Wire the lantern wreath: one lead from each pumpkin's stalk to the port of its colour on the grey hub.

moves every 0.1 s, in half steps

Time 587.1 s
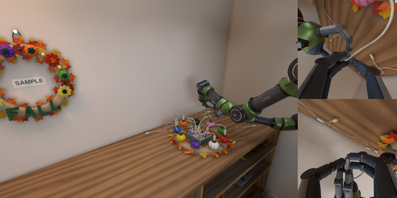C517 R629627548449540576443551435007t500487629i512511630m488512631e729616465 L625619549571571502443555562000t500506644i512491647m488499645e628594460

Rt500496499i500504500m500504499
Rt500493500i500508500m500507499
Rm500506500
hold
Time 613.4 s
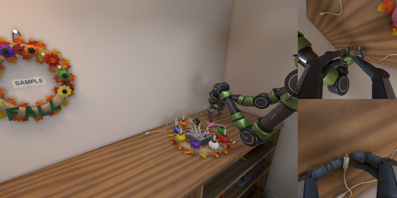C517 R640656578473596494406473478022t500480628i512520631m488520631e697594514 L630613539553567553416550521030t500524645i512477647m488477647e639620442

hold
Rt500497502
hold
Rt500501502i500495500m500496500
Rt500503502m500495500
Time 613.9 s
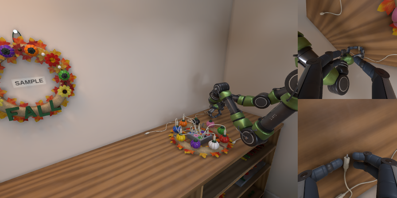C517 R640656578474596494406473478019t500482628i512518631m488518631e697594514 L630613539553567553416550521030t500524645i512477647m488477647e639620442

Ri500495500m500495500
Rt500503502i500494500m500495500
Rt500503502i500494500m500495500
Rt500503502i500494500m500495500
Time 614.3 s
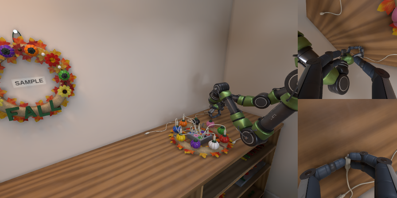C517 R640657578474596494406473478007t500488628i512511631m488513631e697594514 L630613539553567553416550521030t500524645i512477647m488477647e638620442

Rt500503502i500497500m500495500
Rt500501500i500498499m500498499
Rt500502498i500497497m500498498
hold
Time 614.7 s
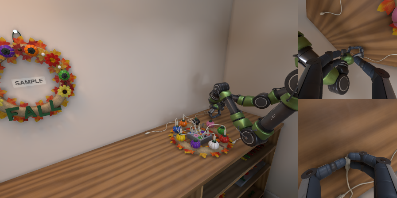C517 R640657578473596494406473478005t500489628i512510631m488512631e697595514 L630613539553567553416550521030t500524645i512477647m488477647e639620442

Ri500497498
hold
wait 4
Rt500501500i500499500m500499500
Rt500500501i500499500m500499500
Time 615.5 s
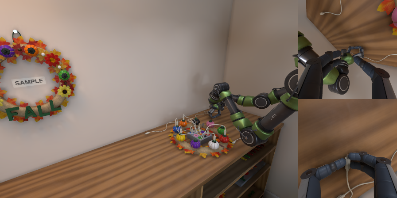C517 R640657578473596494406473478006t500489628i512511631m488512631e697595514 L630613539553567553416550521030t500524645i512477647m488477647e639620442

Rt500498500i500501500m500502500
Rt500497500i500503500m500503500
Rt500495500i500504500m500504500
Rt500493501i500508500m500506500
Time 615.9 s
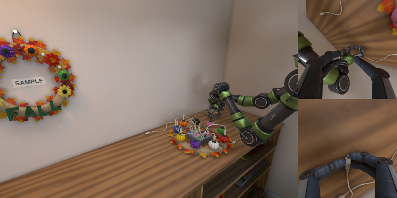C517 R640657578473596494406473478009t500487627i512513631m488514631e697595514 L630613539553567553416550521030t500524645i512477647m488477647e639620442

Rt500491502i500506500
Rt500490503m500503500
Rt500490504
Rt500491504
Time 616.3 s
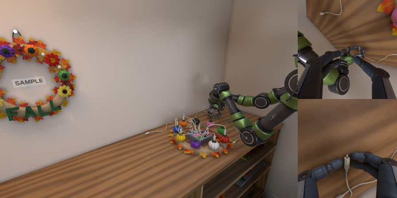C517 R640656578473596494406473478021t500481627i512519631m488519631e697594514 L630613539553567553416550521030t500524645i512477647m488477647e639620442

Rt500491504
Rt500491505
hold
hold
R505494498t500491505
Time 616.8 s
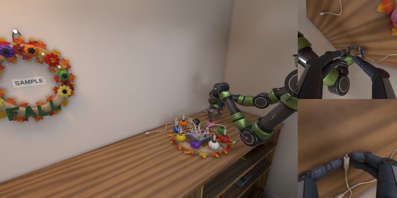C517 R639656578474596494406473478022t500480628i512519631m488519631e697594514 L630613539553567553416550521030t500524645i512477647m488477647e638620442

R505474498
R505454498t500492505
R504438500
R503438499t500505499
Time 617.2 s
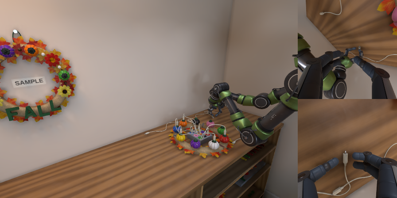C517 R640650578473596494406473478030t500472633i512519631m488519631e697595513 L630613539553567552416550521030t500524645i512477647m488477647e639620442

Rt500507497
R501478498t500507497
Rt500504498
hold
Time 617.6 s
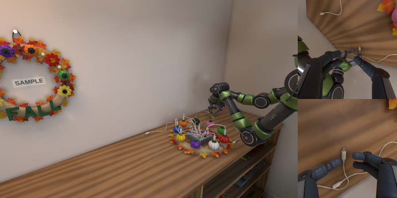C517 R640646578473596494406473478022t500479630i512519631m488519631e697594514 L630613539553567553416550521030t500524645i512477647m488477647e639620442

hold
hold
R501502498504496491500
R499506497506492481500
R497514497507488473500
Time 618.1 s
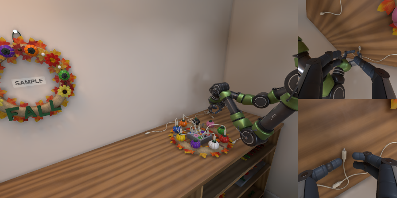C517 R640646578477597494406476476022t500480630i512519631m488519631e695593514 L630613539553567553416550521030t500524645i512477647m488477647e639620442

R497520497508486471500
R498536495508488475500
R500552496507490483500
R502554496504494491500
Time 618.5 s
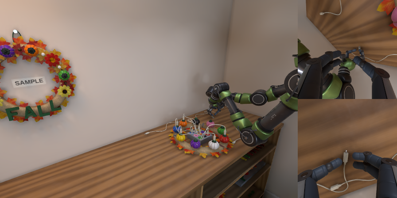C517 R639652578491600497405491469022t500480630i512519631m488519631e690588514 L630613539553567553416550521030t500524645i512477647m488477647e639620442

R503546497
R503528499
hold
Rt500499500
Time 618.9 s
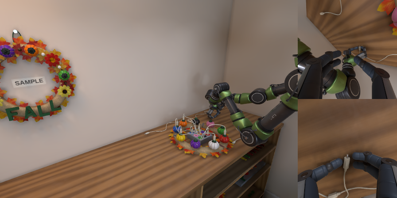C517 R640657578493600498406493468021t500481629i512519631m488519631e689586514 L630613539553567553416550521030t500524645i512477647m488477647e639620442

Rt500498501
hold
hold
Rt500502502i500496500m500496500
Rt500503502i500495500m500495500
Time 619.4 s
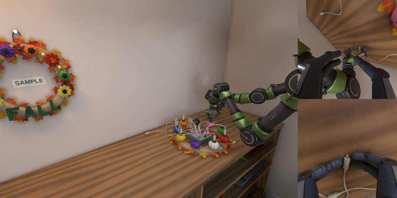C517 R640657578493600498406493468020t500481628i512518631m488518631e689585514 L630613539553567553416550521030t500524645i512477647m488477647e639620442

Rt500503501i500495500m500495500
Rt500504501i500495500m500495500
Rt500504501i500495500m500495500
R500504494i500495500m500495500
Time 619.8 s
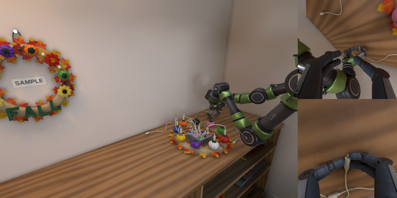C517 R640657578493600498406493468009t500486628i512512631m488512631e689585515 L630613539553567553416550521030t500524645i512477647m488477647e639620442

Rt500498502i500499500m500495500
R502504494t500502499i500497498m500497498
Rt500506496i500495496m500495496
Rt500510494i500492495m500493495
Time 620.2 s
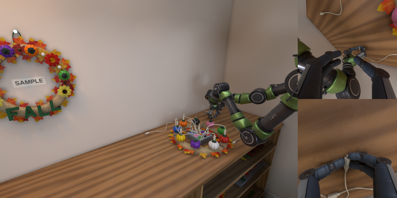C517 R640657578493600498406493468007t500487628i512511630m488510631e689586514 L630613539553567553416550521030t500524645i512477647m488477647e639620442

Ri500493496
Rt500508496
hold
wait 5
R503496497 L501494498
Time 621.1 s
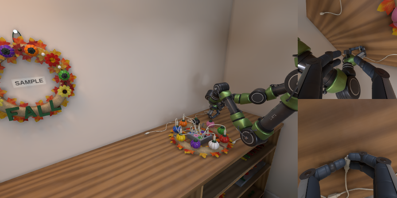C517 R640657578493600498406493468005t500488627i512510630m488510630e689586514 L630613539553567553416550521030t500524645i512477647m488477647e639620442

R503484497e497474503 L501482498e499480502
R503464497e497456503 L501462498e499462502
R502444496e497440503 L503446499e498446504
R502436494i500494498m500492495e497436503 L503438499e498440504
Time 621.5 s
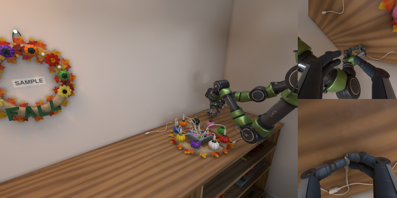C517 R639652578493600498406493468003t500490626i512509629m488510630e689582514 L630608539553567553416550521030t500524645i512477647m488477647e638616442

R504440495e497432503 L503442499e499440502
R503454497e496442505 L501454498e500452500
hold
hold
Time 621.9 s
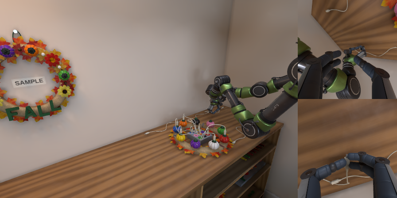C517 R640646578493600498406493468003t500489626i512508630m488510630e689574514 L630601539553567553416550521030t500524645i512477647m488477647e639608442

hold
hold
hold
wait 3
R502472501 L488498502501496498500
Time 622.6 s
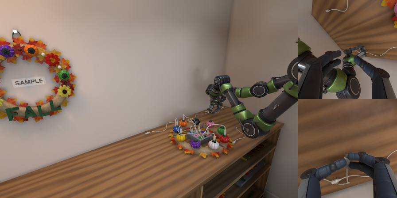C517 R640645578493600498406493468003t500489626i512508630m488510630e689574514 L630601539553567553416550521030t500524645i512477647m488477647e639608442

R500444504 L475496503500492496500
R498414510t500506498m500491495 L461494505500488494500
R495396513 L452492506500486494500
R493390517507494505500 L448494506500484494500
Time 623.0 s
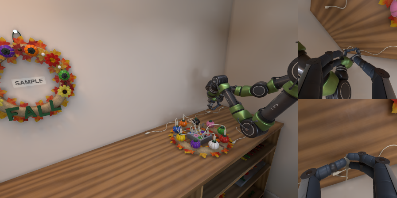C517 R639635579493600498406492468003t500489627i512508630m488510631e689573515 L625600540552565555416552517030t500524645i512477647m488477647e637607442

R492388518513488510500 L443492507500482494500
R492380520521480513500t500507497i500493497m500490494 L440492508500482494500
R489370521525476513500 L438490509500480494500
R487360527523474507500 L436492508500480494500
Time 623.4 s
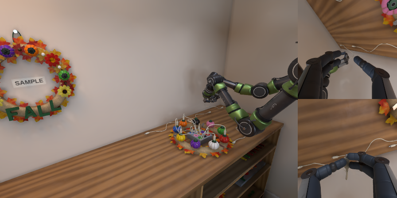C517 R637617583487599506409490459002t500489627i512508631m488510631e690576513 L616599541549563560417555509030t500524645i512477647m488477647e633606443

R483356530519476501500 L435492510501480492500
R482352534513478495500 L433492509501480492500
R481352535511480489500 L433490511501480492500
R484352534510480487500 L431492510499478493500
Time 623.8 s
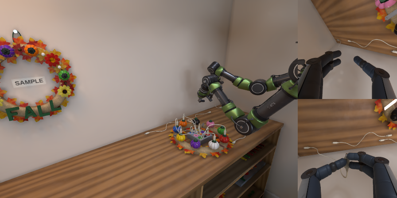C517 R634594589486598513415495447002t500489628i512508631m488510631e686568516 L605598543545561566419559500030t500524645i512477647m488477647e629604445

R484356532510476487500 L433490509500478494500
R490362528518472488500 L435490510500480494500
R494372524526466489500 L438490509501480492500
R500380520532464490500 L438490509501480492500
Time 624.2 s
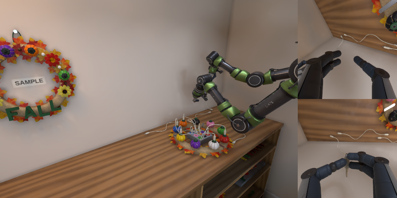C517 R632573594491598519424505436002t500489628i512508631m488510631e681556519 L594597545539559570422562491030t500524645i512477647m488477647e624601447

R506386516535464489500 L445492507500482494500
R518392510536464487500 L459494505502486496500
R528398501538466486500 L480496502501492498500
R543404490539468484500
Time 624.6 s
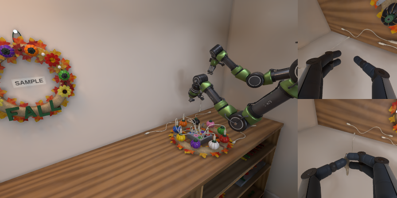C517 R633555596492593535439523425002t500489628i512508631m488510631e680558517 L586596546535558574425565485030t500524645i512477647m488477647e621599448

R560408480542470483500
R583418463540474482500
R602428447537478483500
R618444434532484485500
